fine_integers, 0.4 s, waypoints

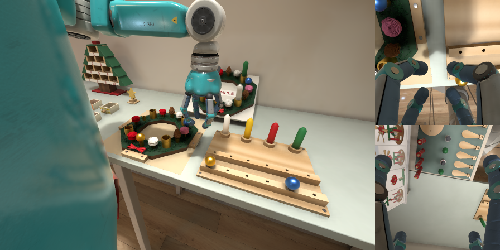R 520 -255 407, 0 0 -100, 0 100 0, 126, tips 0 -73 123, 72 0 123, 0 72 123, -72 0 123. L 356 359 114, 0 1 -100, 96 -26 0, 35, tips 0 24 123, 24 0 123, 0 -25 123, -25 0 123. Base. Head 57 31. Camera 126 75 314, 47 72 -51, 83 -55 0
52047,-25524,40665,7,-31410,-2,12610,0,-7263,12318,7240,0,12327,0,7240,12327,-7239,0,12327,35551,35880,11392,-24918,-19024,-60,3544,0,2432,12306,2445,0,12284,0,-2453,12322,-2455,0,12335,0,0,0,9881,5395

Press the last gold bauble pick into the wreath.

52035,-25531,40665,6,-31417,-7,12610,0,-7253,12323,7235,0,12329,0,7235,12329,-7235,0,12329,33582,29066,11290,-27500,-15091,99,3565,0,2366,12294,2400,0,12283,0,-2430,12317,-2468,0,12331,0,2,4,9871,5396
